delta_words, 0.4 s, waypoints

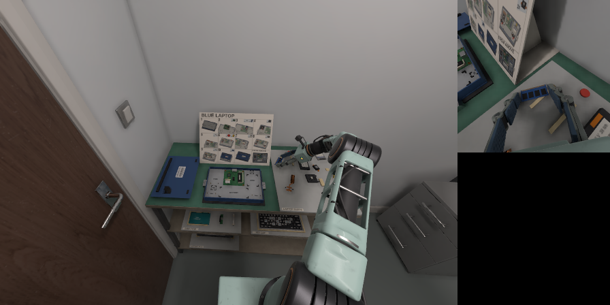R 314 714 699, -52 77 38, 52 -7 85, 70. Base. Head 2 43. Camera 753, 0 68 73, 100 0 0

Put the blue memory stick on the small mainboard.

R up 8 close 5 B500500500 E501500
